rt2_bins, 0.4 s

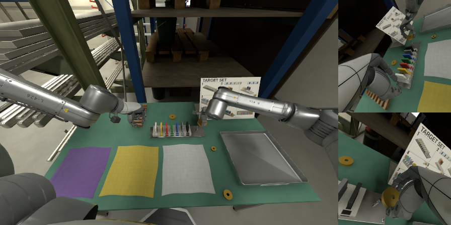R 638 -110 97, 2 2 -100, 100 -8 2, 50, tips 13 16 134, 26 81 136, 7 82 136, -11 46 61. L 471 226 201, 0 -1 -100, -83 56 0, 7, tips 16 -34 134, 17 -68 135, 7 -47 80, -11 -43 71. Base. Head 10 44. Camera 137 15 634, 71 13 -70, 18 -98 0

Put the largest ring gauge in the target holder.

0 121 144 125 128 126 132 169 128 128 128 128 128 128 128 128 128 128 128 128 128 128 128 128 128 128 239 128 128 128 128 128 128 128 128 128 128 128 128 128 128 128 128 128
